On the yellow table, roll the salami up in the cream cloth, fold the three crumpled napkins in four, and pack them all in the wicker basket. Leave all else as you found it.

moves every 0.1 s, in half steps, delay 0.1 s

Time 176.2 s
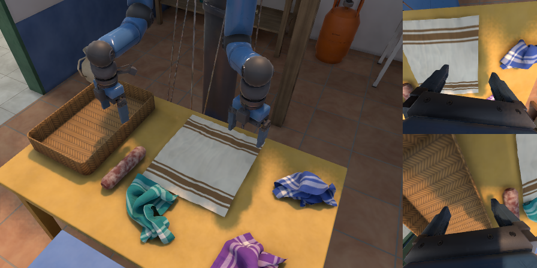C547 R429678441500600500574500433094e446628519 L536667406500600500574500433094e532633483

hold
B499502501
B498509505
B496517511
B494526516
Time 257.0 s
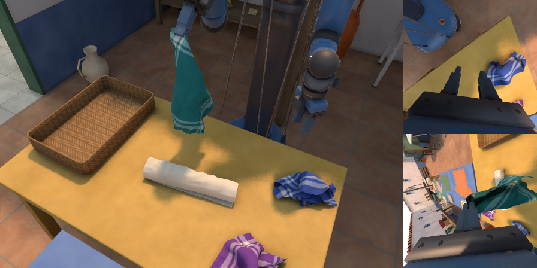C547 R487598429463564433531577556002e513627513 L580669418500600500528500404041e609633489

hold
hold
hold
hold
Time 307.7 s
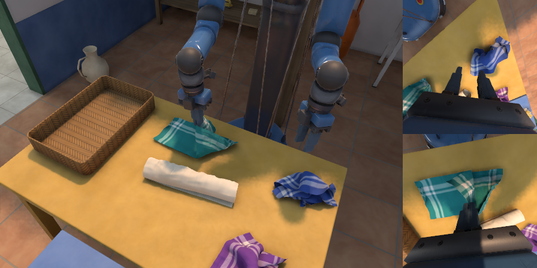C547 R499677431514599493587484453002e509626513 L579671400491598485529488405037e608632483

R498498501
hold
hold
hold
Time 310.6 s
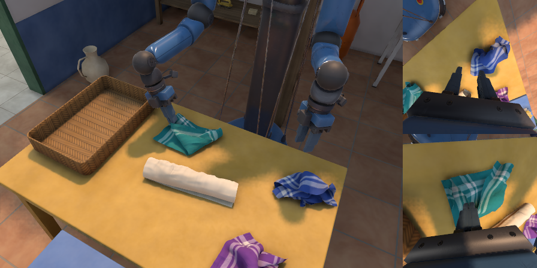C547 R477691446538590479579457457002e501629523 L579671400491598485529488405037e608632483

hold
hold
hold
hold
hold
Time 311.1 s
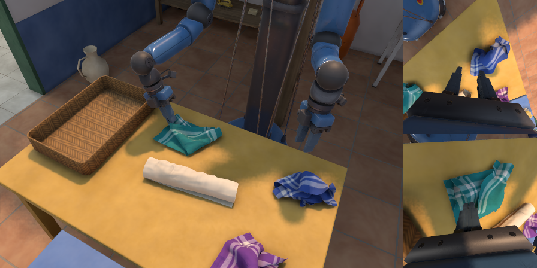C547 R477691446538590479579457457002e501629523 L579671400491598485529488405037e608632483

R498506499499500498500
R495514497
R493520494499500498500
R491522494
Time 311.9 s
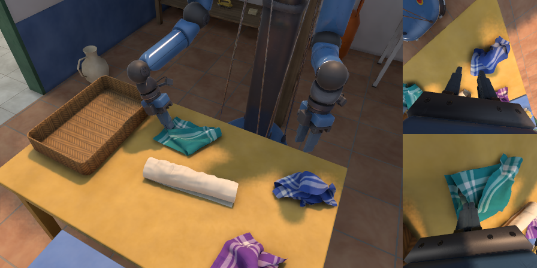C547 R474699444541588478578453458002e497626519 L579671400491598485529488405037e608632483

hold
R498500499
hold
R500500500
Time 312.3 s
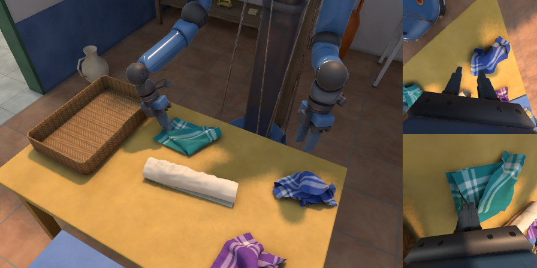C547 R474700444541588478578453458002e496626519 L579671400491598485529488405037e608632483

hold
R500500500500500500510
R500498500500500500506
R500498500500500500510
R499498502
R499500502501500498513
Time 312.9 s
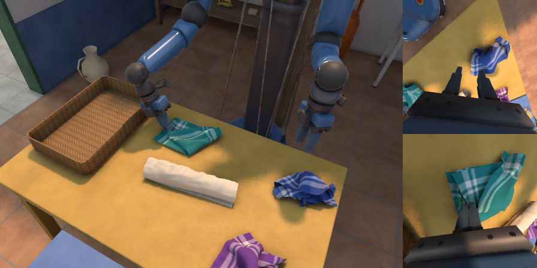C547 R474700444541588478578453458010e496626519 L579671400491598485529488405037e608632483

R498500501
hold
hold
R500498500
hold
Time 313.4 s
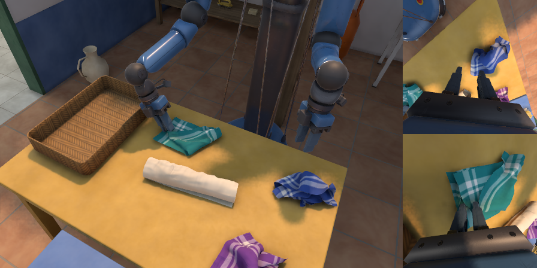C547 R473700444542588478577453458017e496626518 L579671400491598485529488405037e608632483

hold
R493490504499500502503
R485480510499500502506
R480474511
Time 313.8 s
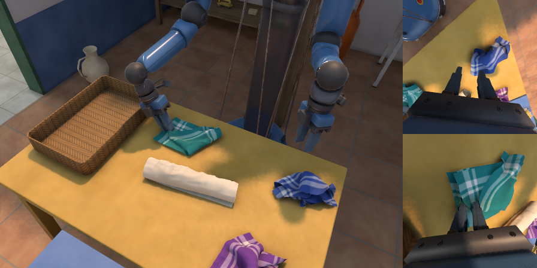C547 R472698445541588478578453458017e496626519 L579671400491598485529488405037e608632483

R483472510500500500508
R494476509501496504500
R507480506501492511503
R528484503503488513500
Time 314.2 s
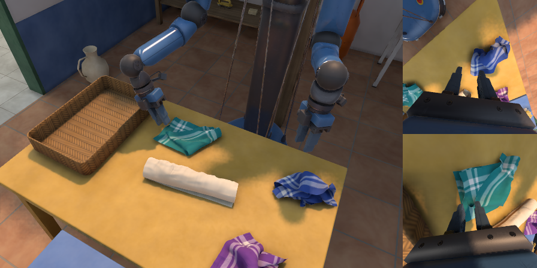C547 R470693447539589479580455459028e497627521 L579671400491598485529488405037e608632483

R545484502502486515500
R561486504504484516500
R569486504504484516505
R576488503502484515500
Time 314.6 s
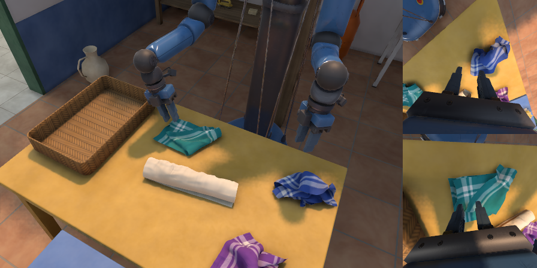C547 R480689447530594485589466468033e505630526 L579671400491598485529488405037e608632483

R578490502502486515500
R574490503504486516500
R565490503504484516505
R553492502502484515500
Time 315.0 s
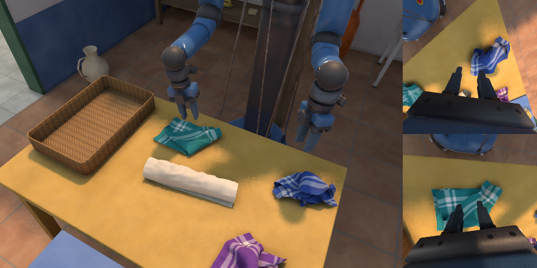C547 R497687448519598490595479478038e512631530 L579671400491598485529488405037e608632483

R541496502503486513500
R522496502502492509500
R506498500
hold
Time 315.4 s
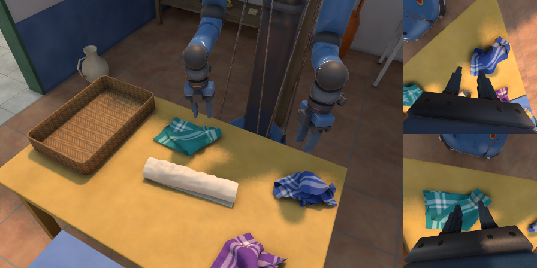C547 R504686449511599493598488486038e514632531 L579671400491598485529488405037e608632483

hold
R502502501499484502500
R506504502499470504497
R508504502500466506500
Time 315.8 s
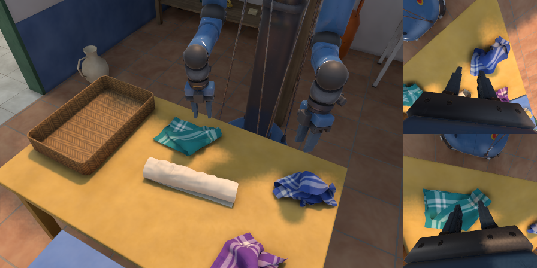C547 R504686448511599494599489494038e514632531 L579671400491598485529488405037e608632483

R510504501500466506500
R510504501498464506500
R510506501498464506500
R512506501500466506500
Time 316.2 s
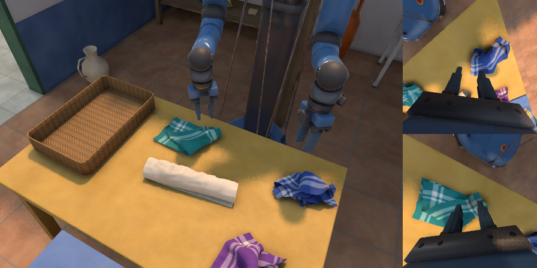C547 R507688449508600496598493521035e515632530 L579671400491598485529488405037e608632483

R512506501500466506500
R512508501499466504500
R514508502499466504497
R512510501498464506500
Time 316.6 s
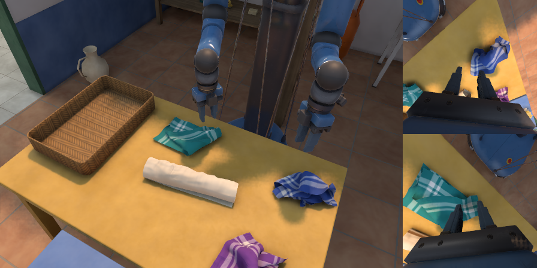C547 R509689449505600497589497546035e515632530 L579671400491598485529488405037e608632483

R510510501498464506500
R508510500500466506500
R508512500500466506500
R506514500498468506500
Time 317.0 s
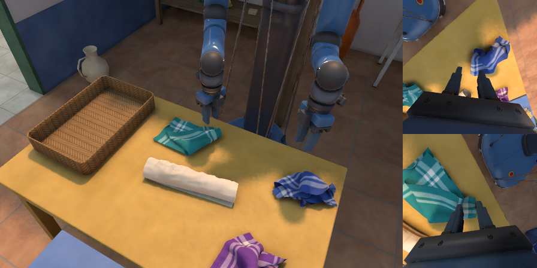C547 R512692449501600498573501568032e516632530 L579671400491598485529488405037e608632483

R504516501499470504500
R502524501499474502500
R502534499500478500497
R502534499500480500500
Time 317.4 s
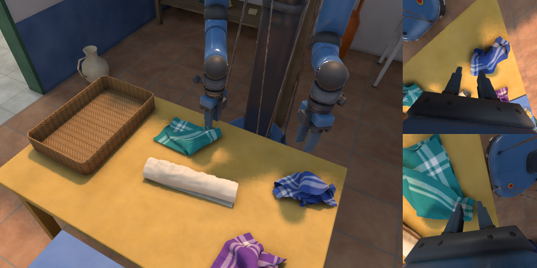C547 R512697449499600497557503582032e516632530 L579671400491598485529488405037e608632483

R502528501499482502500
R502518501
R500506500500496500500
hold
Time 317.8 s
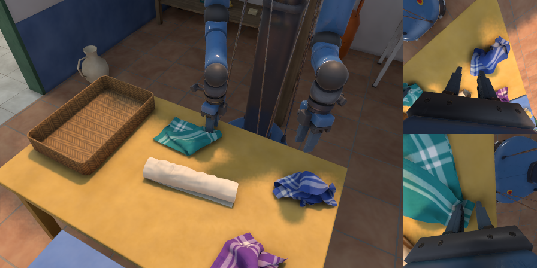C547 R513702449498600497548503588029e516632529 L579671400491598485529488405037e608632483

hold
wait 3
R499502502
R499504502
R500506500
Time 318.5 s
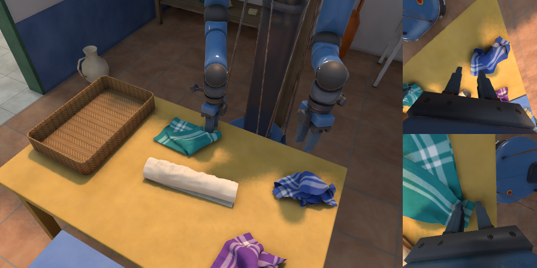C547 R513702449499600497547503588029e516632530 L579671400491598485529488405037e608632483

hold
R500504500
R500504500500500500494
R499502498
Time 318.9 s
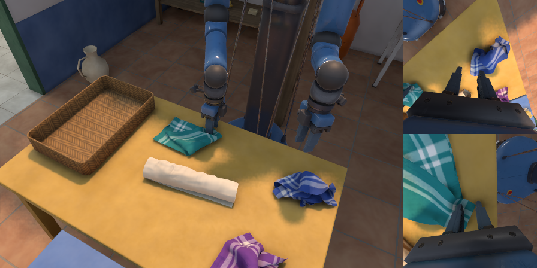C547 R513703449499600497547503588029e516631529 L579671400491598485529488405037e608632483

R497502495500500500490
R498504493500500500490
R496504493500500500490
R494504490501500498491
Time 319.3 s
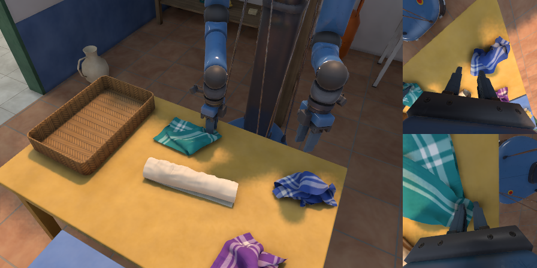C547 R512703447498600497547504588012e516631528 L579671400491598485529488405037e608632483

R494504492501500498495
hold
R499504498500500500495
R498504499500500500495
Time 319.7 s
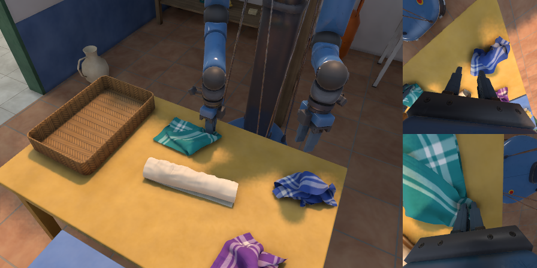C547 R511703446499600497547503588009e516631526 L579671401491598485529488405037e608632483

hold
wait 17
R500500500
R499500502
R499498502
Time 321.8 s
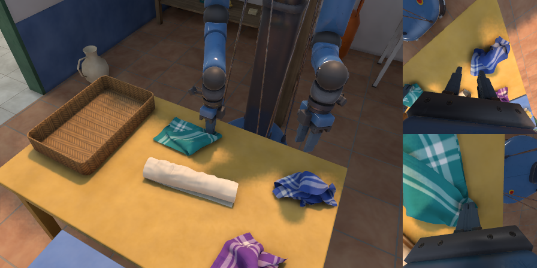C547 R511703446499600497547503588002e516631526 L579671400491598485529488405037e608632483

hold
R500498500
hold
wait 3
R497490503
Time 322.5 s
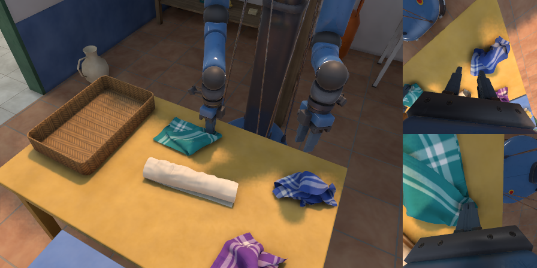C547 R511703446499600497547503588002e516631527 L579671400491598485529488405037e608632483

R495482505500498500500
R492480506501496502500
R493482504501496502500
hold
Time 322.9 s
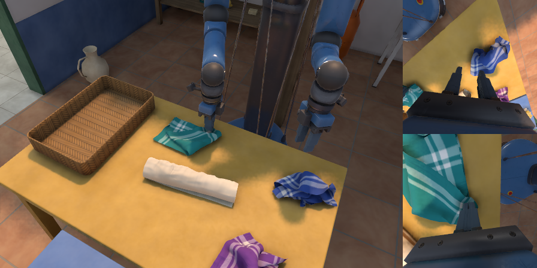C547 R510699447498600497545503589002e516631528 L579671400491598485529488405037e608632483

hold
R500498500
R500498500
hold
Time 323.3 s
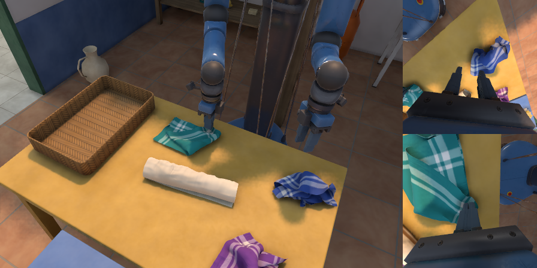C547 R510698447498600497545503589002e516631528 L579671400491598485529488405037e608632483

hold
R491492504500492500500
R480486507500482500500
R473482509500480500500
R468480510500480500500
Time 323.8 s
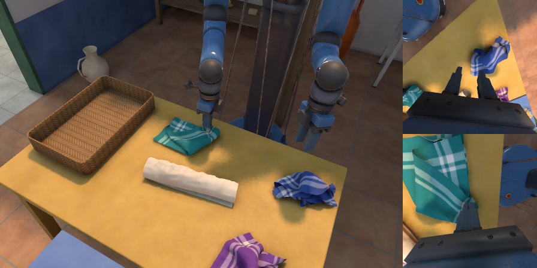C547 R507696448498600497537503593002e515631529 L579671400491598485529488405037e608632483

R466482510500480500500
R464486509500480500500
R464494509499480502500
R466500510499478502500
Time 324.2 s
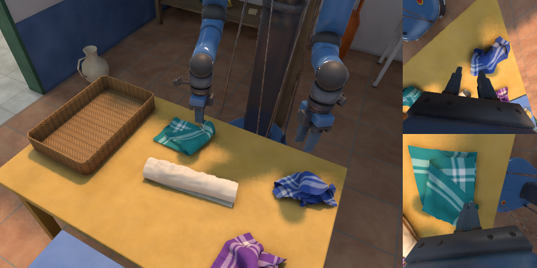C547 R499693450499600497522503597002e514632531 L579671400491598485529488405037e608632483

R466502510500478500500
R464502511500478500500
R466504512499478502500
R468506512501480502500
